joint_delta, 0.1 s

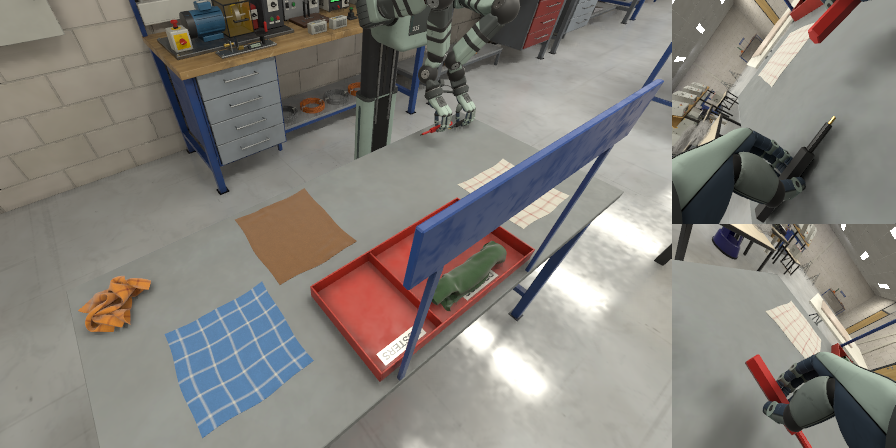R joints 115 -2 30 130 43 45 29, 402 -109 76, 1 0 -100, 100 1 1, 13, tips 13 24 104, 17 50 105, 4 50 105, -11 48 102. L joints 97 -10 34 123 63 51 47, 360 82 13, -1 -1 -100, -100 -3 1, 14, tips 13 -24 104, 17 -50 106, 3 -51 105, -11 -51 102. Torso joints 838. Base. Camera 1158 -1106 770, -58 39 -72, 57 82 -1

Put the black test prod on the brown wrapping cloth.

R500500500500500500500487t499519493i499490496m500494497r501496499 L509501504508503496503486t501480493i500514495m500505498r500503499 B500500500
